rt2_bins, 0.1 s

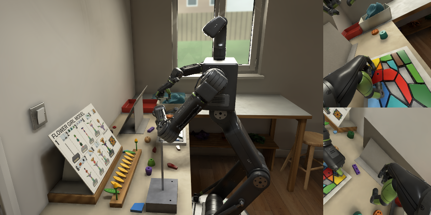R 396 -299 966, 1 0 -100, 95 32 1, 21, tips 16 21 107, 17 72 108, 6 43 74, -10 40 66, -22 39 60. L 343 -135 798, -18 -7 -98, -37 93 0, 27, tips 16 -18 107, 16 -74 108, 7 -45 63, -10 -43 56, -22 -42 51. Base. Camera 33 1257 1438, 22 -92 -31, -97 -23 -2

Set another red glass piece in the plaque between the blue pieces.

0 128 128 128 128 128 128 198 128 128 128 128 128 128 128 128 128 128 128 128 128 128 128 128 128 129 128 128 128 178 128 128 128 128 128 128 128 128 128 128 128 128 128 128 128 128 128 128
